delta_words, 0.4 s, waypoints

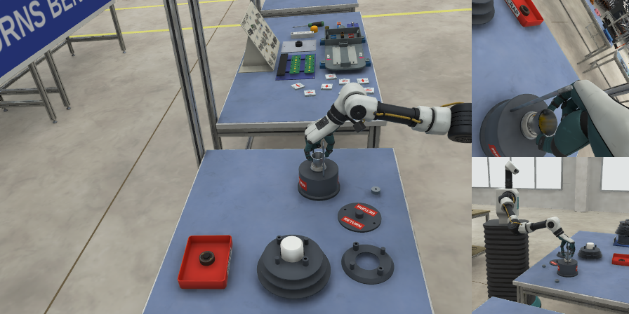R 168 792 1140, -3 99 17, -99 0 -17, 25, tips 15 18 124, 16 72 125, 7 45 63, -10 43 56, -22 42 50. Base. Camera 923, -7 56 83, 99 12 0

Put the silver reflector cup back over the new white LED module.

R down 1 cw 1 open 9t500493500i500509500m500500502r500499501l500499502 B500500500
